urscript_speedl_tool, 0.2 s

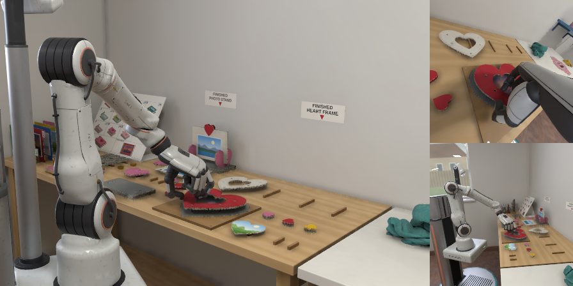R -72 502 1463, 2 99 11, 100 -2 1, 18, tips 24 39 155, 24 92 157, 9 64 90, -15 60 80, -31 59 72. Base. Camera 1310, 0 21 98, 100 -1 0

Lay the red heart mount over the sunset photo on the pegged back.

speedl(in_tool([-0.006, -0.001, 0.050, 0.00, 0.00, 0.00]), a=5)
rq_move(251)
set_thumb([0.000, 0.000, 0.000])
set_index([0.000, 0.000, 0.000])
set_middle([0.000, 0.000, 0.000])
set_ring([0.000, 0.000, 0.000])
set_little([0.000, 0.000, 0.000])
set_base([0.000, 0.000, 0.00])
